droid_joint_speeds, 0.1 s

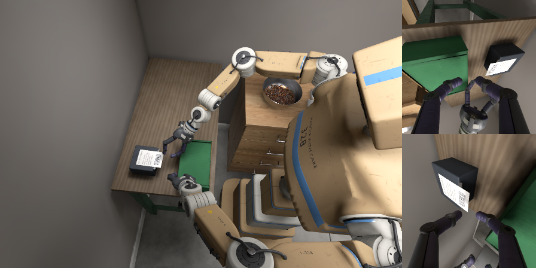R joints 78 22 -111 74 -15 -10 -56, 580 -81 960, 55 50 -67, -77 -1 -64, 26, tips 0 -22 146, 0 21 146. L joints 97 12 -127 79 -19 6 -16, 513 27 995, 27 -53 -80, 96 6 28, 24, tips 0 21 146, 0 -20 146. Torso joints 616. Base. Camera 430 305 1856, 2 -49 -87, -100 -9 3

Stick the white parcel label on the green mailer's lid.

[-0.10, -0.04, -0.01, -0.10, 0.17, -0.05, -0.08, 0.79, 0.000, 0.000, 0.000, 0.000, 0.000, 0.000, 0.00, -0.02, -0.01, -0.02, 0.00, 0.03, -0.11, 0.81, 0.000, 0.000, 0.000, 0.000, 0.000, 0.000, -0.003, 0.000, 0.000, 0.00]
